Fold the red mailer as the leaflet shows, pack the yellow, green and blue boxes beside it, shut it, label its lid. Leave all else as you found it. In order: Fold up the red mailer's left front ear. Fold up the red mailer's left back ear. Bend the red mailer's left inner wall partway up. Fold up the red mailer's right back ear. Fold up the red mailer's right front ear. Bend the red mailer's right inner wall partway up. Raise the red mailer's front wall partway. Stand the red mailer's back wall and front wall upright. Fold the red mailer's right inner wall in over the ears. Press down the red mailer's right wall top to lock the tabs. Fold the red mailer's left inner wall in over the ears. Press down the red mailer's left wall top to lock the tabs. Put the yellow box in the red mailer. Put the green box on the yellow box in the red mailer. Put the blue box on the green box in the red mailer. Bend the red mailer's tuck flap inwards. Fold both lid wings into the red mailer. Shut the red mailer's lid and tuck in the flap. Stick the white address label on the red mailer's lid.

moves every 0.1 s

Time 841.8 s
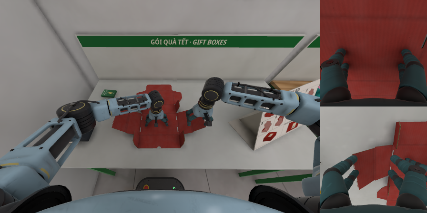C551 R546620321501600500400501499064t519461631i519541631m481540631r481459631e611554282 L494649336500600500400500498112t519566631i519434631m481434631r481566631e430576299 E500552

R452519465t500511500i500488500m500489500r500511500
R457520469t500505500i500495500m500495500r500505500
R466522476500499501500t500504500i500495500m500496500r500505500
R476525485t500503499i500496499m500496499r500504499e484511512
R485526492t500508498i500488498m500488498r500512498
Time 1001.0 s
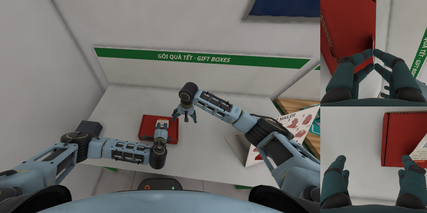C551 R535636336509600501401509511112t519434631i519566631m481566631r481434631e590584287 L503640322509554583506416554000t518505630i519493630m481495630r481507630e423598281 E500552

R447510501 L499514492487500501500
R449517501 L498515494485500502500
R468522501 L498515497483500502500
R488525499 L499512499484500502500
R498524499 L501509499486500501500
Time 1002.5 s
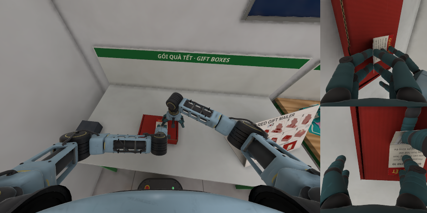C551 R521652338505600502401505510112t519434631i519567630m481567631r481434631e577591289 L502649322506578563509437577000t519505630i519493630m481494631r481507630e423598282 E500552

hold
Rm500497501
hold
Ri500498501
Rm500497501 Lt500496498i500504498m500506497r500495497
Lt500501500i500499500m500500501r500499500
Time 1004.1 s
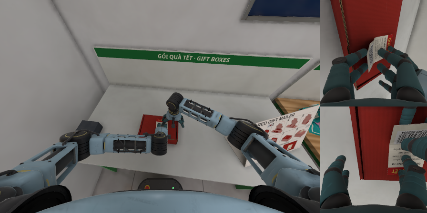C551 R520652338504600502401504510112t519434631i519566631m481566631r481434631e577591289 L503649322506578563508437577020t519516631i519480631m481480630r481515631e423597283 E500552

Li500504500m500502499
Li500504500m500502500
L499500500499500500500m500502501
L499500501493500501500m500502501
Ri500497501m500496502 L499500502487500502500
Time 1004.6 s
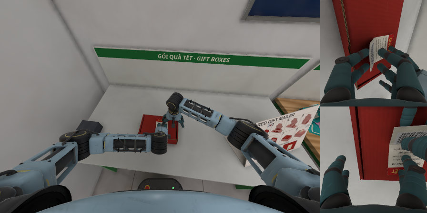C551 R520652338505600502401504510112t519434631i519566631m481566631r481434631e577591290 L503649322506580560509440580015t519516631i519485631m481483631r481516631e423597283 E500552

L499499502482500502500
L499499502480500502500
L500498501481500501500
Rm500495502 L500497500483500501500
L500496499486500501500
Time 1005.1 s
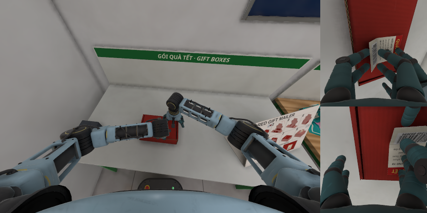C551 R520652338505600502401504510112t519434631i519566631m481566631r481434631e577591289 L503649322504592539510461592015t519516631i519485631m481484631r481516631e425595286 E500552

L499496498489500501500i500499499
L499495496493500501500
L499494495
L499493495501500500500i500499500
L499493495503500500500
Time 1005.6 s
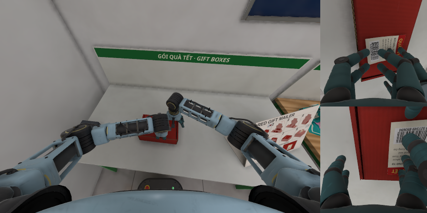C551 R520652338505600502401504510112t519434631i519566631m481566631r481434631e577591289 L503646320503595530510470595015t519516631i519485630m481484631r481516631e426594287 E500552

L498495496503500500500
hold
L499499499
hold
hold
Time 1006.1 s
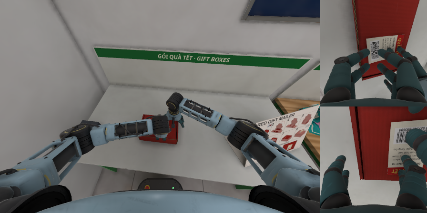C551 R520652338505600502401504510112t519434631i519566631m481566631r481434631e577591289 L502645319503595532510468594016t519516631i519484631m481484631r481516631e426594287 E500552

Rm500495501
hold
hold
Ri500497502 L499501501
L499501502
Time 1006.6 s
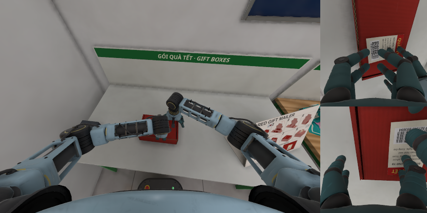C551 R520652338505600502401504510112t519434631i519566631m481566630r481434631e577591289 L502645319503595532510468594016t519516631i519484631m481484631r481516631e426594287 E500552

Rm500495502
hold
L499500500
Rm500495503
hold
R500505498 L498496496502499499500
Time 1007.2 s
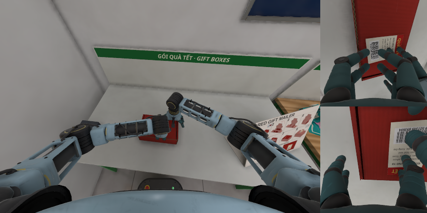C551 R520652338505600502401504510112t519434631i519566632m481566631r481434631e577591290 L502645319503595532510467594016t519516631i519484631m481484631r481516631e426594287 E500552

R500501498499501495500 L496489490506498499500
R500496498i500496501 L491486487509493499500
R500491498 L485488488509485500500
R500487494 L481493491507478501500
R500486489i500499500m500497501 L478496494506474501500
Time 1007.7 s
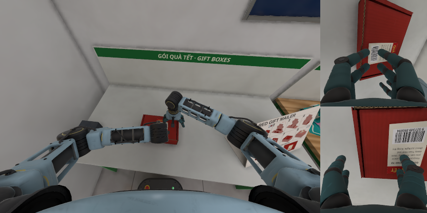C551 R521649336508600501401508511112t519434631i519563632m481562633r481434631e577590289 L498641315497591542494458590016t519516631i519484631m481484631r481516631e424595284 E500552

R499488484i500502499m500502499 L482497495505477501500
R498492481i500503499m500504498e507498498
R497496478i500503499 L495499498502493500500
R497501476
R498505476
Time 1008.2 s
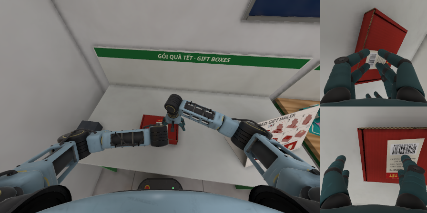C551 R520647328509600501401509511112t519434631i519565631m481566631r481434631e580590288 L493641314489589544479454586016t519516631i519484631m481484631r481516631e423597282 E500552

R498508481
R499509487
R499509493
R500510496
R500511498
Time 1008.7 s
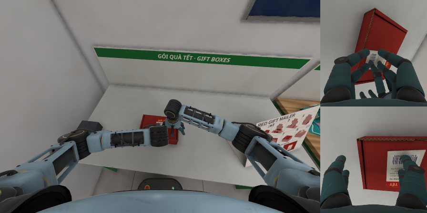C551 R520651324509600501401509511112t519434631i519566631m481566631r481434631e581592286 L493641314489589544479454586016t519516631i519484631m481484631r481516631e423597282 E500552

R500510498 L500500499
R500507499
hold
hold
R499505499
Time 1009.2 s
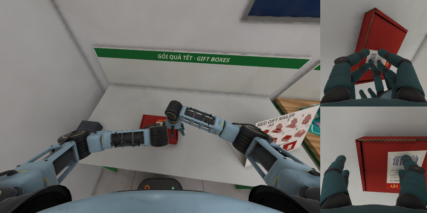C551 R519652324507600501401507511112t519434631i519566631m481567631r481434631e581593286 L493641315489589545479454586016t519516631i519484631m481484631r481516631e423597283 E500552

hold
hold
R500491499 L492499504500496500500t500513500i500487500m500487500r500513500
R503477499m500499501 L485498508500491500500t500522500i500478500m500478500r500522500
R513462499 L478496511500486500500i500480500m500480500
R525454498 L476495512500484500500t500511500i500487500
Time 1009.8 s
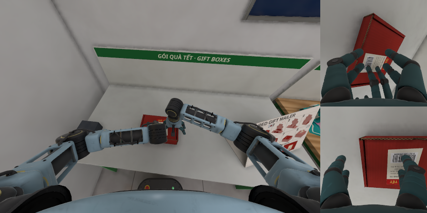C551 R521647324508600501401508511112t519434631i519566631m481566631r481434631e583591286 L490640316486589543472455585050t519534631i519468631m481467631r481532631e422597282 E500552

R535453497 L476495512500483500500
R538454497 L476495513500484500500
R535460497 L478496513500485501500
R529467498e524480497 L480496511500487501500
R519479498e516484499 L486497507500491500500
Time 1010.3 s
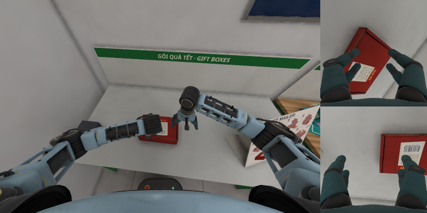C551 R533630323508600501401508511112t519434631i519566631m481566632r481434631e595584284 L481639321477589539455455577059t519538631i519462631m481462631r481538631e419596281 E500552

R510489499
L497500500501498500500
hold
L500500499
hold
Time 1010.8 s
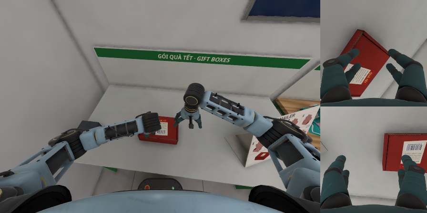C551 R537626323509600501401509511112t519434631i519566631m481566632r481434631e597581284 L478638323475589538451454574059t519538631i519462631m481462631r481538631e419596281 E500552

hold
R499499499
R498499499 L500499498
hold
hold
R499500499
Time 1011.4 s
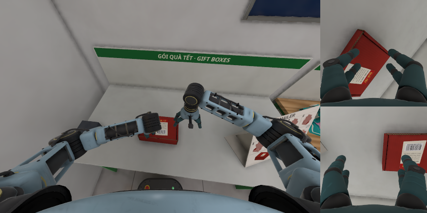C551 R537626323509600501401509511112t519434631i519566631m481566632r481434631e597582284 L478638322475589538451454574059t519538631i519462631m481462631r481538631e419596281 E500552

hold
hold
hold
hold
hold
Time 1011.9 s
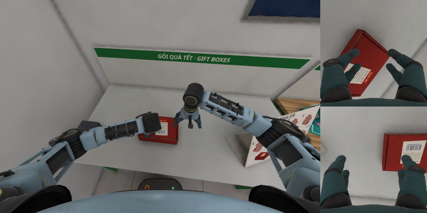C551 R537626323509600501401509511112t519434631i519566631m481566632r481434631e597582284 L478638322475589538451454574059t519538631i519462631m481462631r481538631e419596281 E500552

done
